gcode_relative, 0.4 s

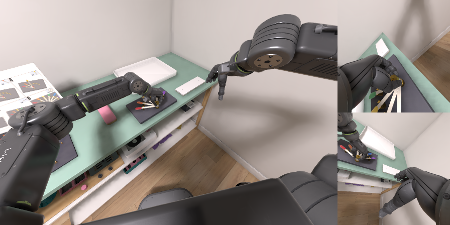R 420 -240 1074, 0 0 -100, 100 0 0, 81, tips 13 -10 103, 18 89 104, 3 90 105, -11 90 102, -24 88 86. L 574 -37 879, 0 0 -100, -47 88 0, 13, tips 15 -25 104, 19 -47 103, 5 -53 105, -9 -36 47, -18 -35 43. Base. Camera 127 -16 1334, 63 -12 -77, -18 -98 0

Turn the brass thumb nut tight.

T1 G91 G1 X0.2 Y0.0 Z-0.1
T2 G91 G1 X0.3 Y0.1 Z-0.2 A0.0 B0.0 C0.0 S17.7
T2 M100 (thumb) 5.2 19.4 5.6
T2 M100 (index) 1.6 -8.3 2.2
T2 M100 (middle) -5.1 -15.7 7.3
